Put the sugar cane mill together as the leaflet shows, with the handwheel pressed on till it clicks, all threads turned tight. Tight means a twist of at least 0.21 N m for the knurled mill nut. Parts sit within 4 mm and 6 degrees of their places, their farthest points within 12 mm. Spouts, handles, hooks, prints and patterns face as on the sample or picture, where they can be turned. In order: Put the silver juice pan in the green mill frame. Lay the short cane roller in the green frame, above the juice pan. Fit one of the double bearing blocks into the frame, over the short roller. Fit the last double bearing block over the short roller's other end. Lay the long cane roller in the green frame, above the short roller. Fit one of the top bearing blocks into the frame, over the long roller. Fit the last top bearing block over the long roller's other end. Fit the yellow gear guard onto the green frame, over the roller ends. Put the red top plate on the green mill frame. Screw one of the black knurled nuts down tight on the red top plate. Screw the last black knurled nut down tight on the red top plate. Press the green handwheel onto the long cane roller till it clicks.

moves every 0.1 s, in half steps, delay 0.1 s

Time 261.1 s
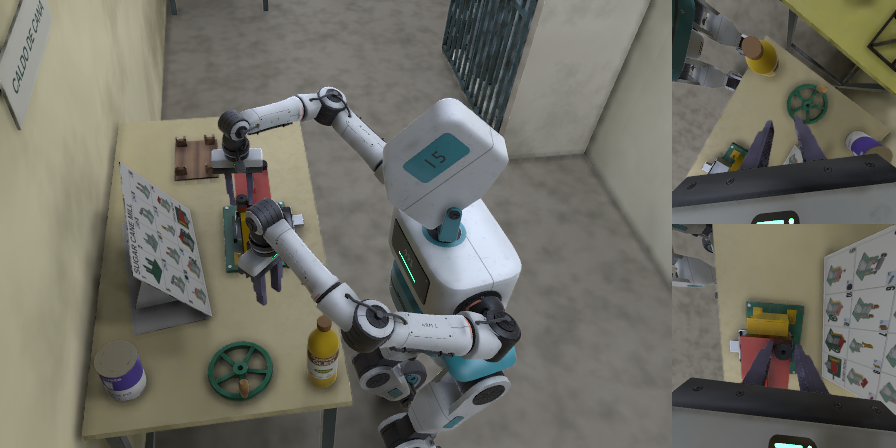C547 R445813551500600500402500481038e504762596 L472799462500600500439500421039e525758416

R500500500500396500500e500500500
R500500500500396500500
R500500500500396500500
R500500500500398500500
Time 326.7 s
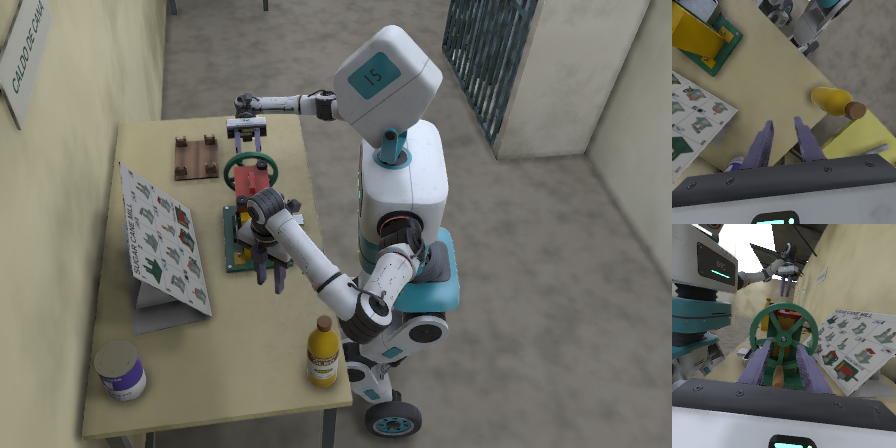C547 R443829617516501401401499484047e504813666 L473797468500600500586500449039e524759421

R495462536e480464498
R497466521e489464505
R499468513e492458510
R498472508e494454509
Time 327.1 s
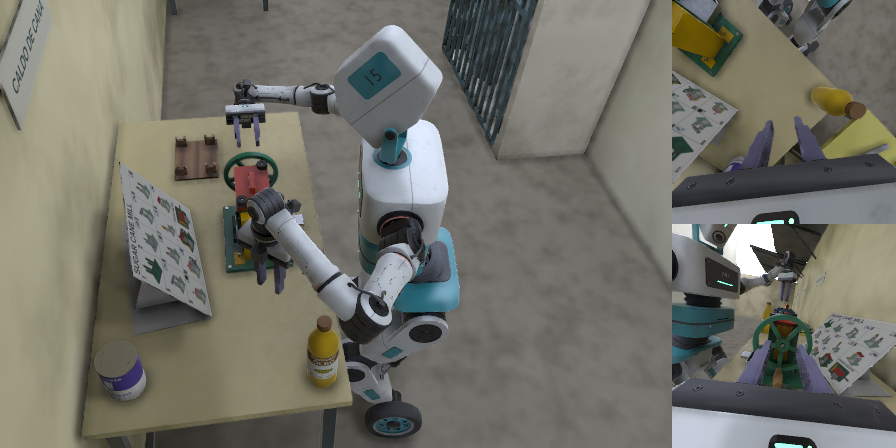C547 R442821624516501401401499484047e500806665 L473797467500600500586500449039e524759421

R498478508e493460504
R499488506e498476501
R499496503e500490500
hold
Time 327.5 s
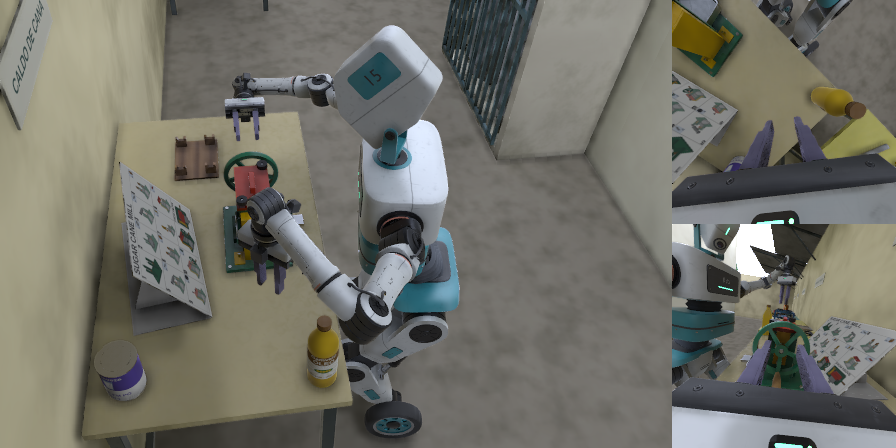C547 R442817626516501401401499484047e499798666 L473797467500600500586500449039e524759421

hold
hold
hold
hold
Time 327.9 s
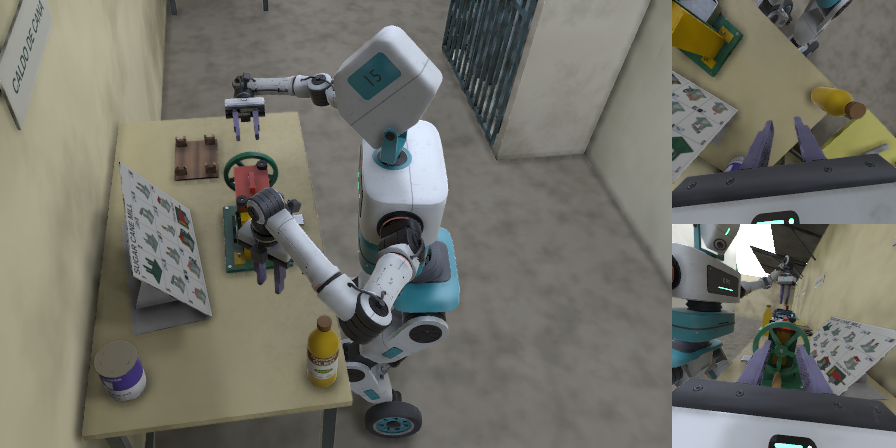C547 R442817626516501401401499484047e499798666 L473797467500600500586500449039e524759421

hold
hold
hold
hold
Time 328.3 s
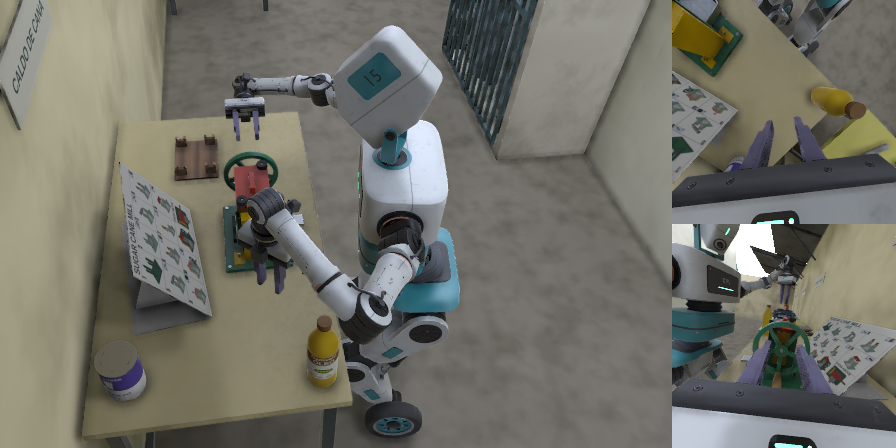C547 R442817626516501401401499484047e499798666 L473797467500600500586500449039e524759421

done
